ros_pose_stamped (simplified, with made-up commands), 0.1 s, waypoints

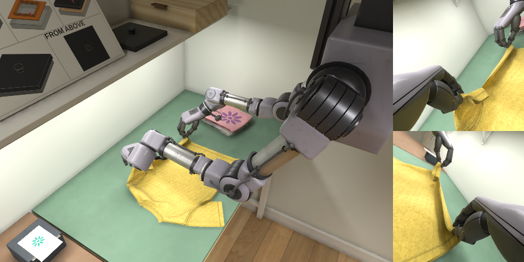R 609 -143 55, 17 17 -97, 69 68 24, 0, tips 15 46 122, 21 56 125, 5 56 125, -11 50 122, -29 52 110. L 632 156 109, 21 -14 -97, -80 55 -25, 0, tips 15 -47 121, 22 -59 126, 5 -58 124, -11 -53 122, -30 -54 109. Base. Camera -2 786 938, 41 -68 -61, -85 -52 1
right_pose: {position: {x: 0.6087, y: -0.1434, z: 0.0548}, orientation: {x: 0.381, y: 0.917, z: 0.111, w: 0.047}}
right_gripper: {position: 0.0000}
right_thumb: {thumb_x: 0.0145, thumb_y: 0.0461, thumb_z: 0.1218}
right_index: {index_x: 0.0212, index_y: 0.0564, index_z: 0.1253}
right_middle: {middle_x: 0.0050, middle_y: 0.0561, middle_z: 0.1251}
right_ring: {ring_x: -0.0110, ring_y: 0.0502, ring_z: 0.1217}
right_little: {little_x: -0.0291, little_y: 0.0521, little_z: 0.1096}
left_pose: {position: {x: 0.6321, y: 0.1557, z: 0.1088}, orientation: {x: -0.460, y: 0.878, z: -0.114, w: 0.060}}
left_gripper: {position: 0.0000}
left_thumb: {thumb_x: 0.0146, thumb_y: -0.0472, thumb_z: 0.1211}
left_index: {index_x: 0.0215, index_y: -0.0593, index_z: 0.1256}
left_middle: {middle_x: 0.0050, middle_y: -0.0581, middle_z: 0.1245}
left_ring: {ring_x: -0.0113, ring_y: -0.0532, ring_z: 0.1216}
left_little: {little_x: -0.0296, little_y: -0.0543, little_z: 0.1093}
base: {forward: 0.0000, left: 0.0000, turn_left: 0.000}

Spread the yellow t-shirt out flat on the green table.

right_pose: {position: {x: 0.6068, y: -0.1438, z: 0.0550}, orientation: {x: 0.381, y: 0.917, z: 0.106, w: 0.046}}
right_thumb: {thumb_x: 0.0187, thumb_y: 0.0669, thumb_z: 0.1109}
right_index: {index_x: 0.0203, index_y: 0.0406, index_z: 0.1189}
right_middle: {middle_x: 0.0050, middle_y: 0.0484, middle_z: 0.1214}
right_ring: {ring_x: -0.0112, ring_y: 0.0508, ring_z: 0.1217}
right_little: {little_x: -0.0293, little_y: 0.0520, little_z: 0.1096}
left_pose: {position: {x: 0.6235, y: 0.1554, z: 0.1092}, orientation: {x: -0.463, y: 0.878, z: -0.107, w: 0.056}}
left_thumb: {thumb_x: 0.0186, thumb_y: -0.0663, thumb_z: 0.1110}
left_index: {index_x: 0.0205, index_y: -0.0443, index_z: 0.1191}
left_middle: {middle_x: 0.0050, middle_y: -0.0529, middle_z: 0.1220}
left_ring: {ring_x: -0.0114, ring_y: -0.0536, ring_z: 0.1216}
left_little: {little_x: -0.0301, little_y: -0.0556, little_z: 0.1093}
base: {forward: 0.0002, left: 0.0000, turn_left: 0.000}
